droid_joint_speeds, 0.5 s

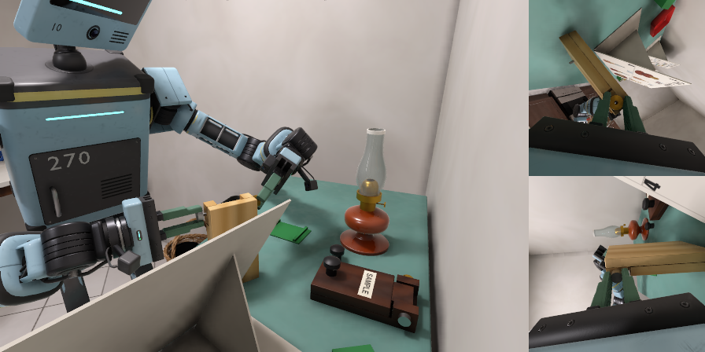R joints 54 16 -38 99 94 -41 -152, 518 60 1021, 23 97 0, 16 -4 -99, 18. L joints 60 45 -26 94 108 -67 -109, 553 200 1023, 23 -89 -38, 63 -16 76, 23. Torso joints 448. Base. Camera 983 -201 1283, -68 65 -33, 70 72 -1

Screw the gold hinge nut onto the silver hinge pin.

[0.00, 0.00, 0.00, 0.00, 0.00, 0.00, 0.00, 1.00, 0.00, -0.01, 0.00, 0.01, -0.01, 0.01, 0.01, 1.00, 0.000, 0.000, 0.000, 0.000]
